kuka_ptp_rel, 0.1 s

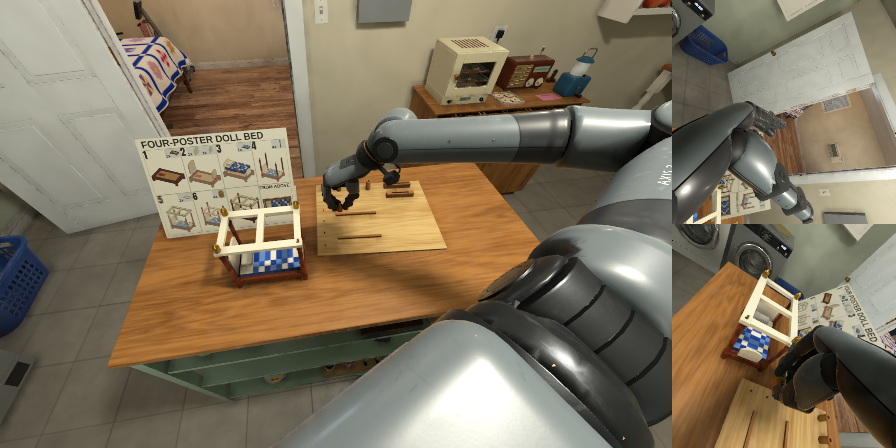R joints 12 100 -21 127 102 -41 -18, 481 -291 210, 0 -1 -100, 65 76 -1, 5, tips 17 36 123, 25 60 124, 6 54 124, -14 43 56. L joints -35 98 84 137 -103 52 -14, 430 153 630, 67 -73 13, -71 -59 38, 96, tips 17 13 122, 29 -106 123, 6 -107 125, -18 -107 121. Torso joints 749. Base. Head -33 50. Camera 115 -42 660, 54 -35 -76, -54 -84 0

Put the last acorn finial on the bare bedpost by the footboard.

R: PTP_REL {A1 3.35, A2 -4.27, A3 -0.74, A4 0.71, A5 -0.56, A6 -4.51, A7 -1.71}
R: GRIP(0.0)
L: PTP_REL {A1 0.01, A2 0.00, A3 0.01, A4 0.05, A5 -0.02, A6 0.03, A7 0.05}
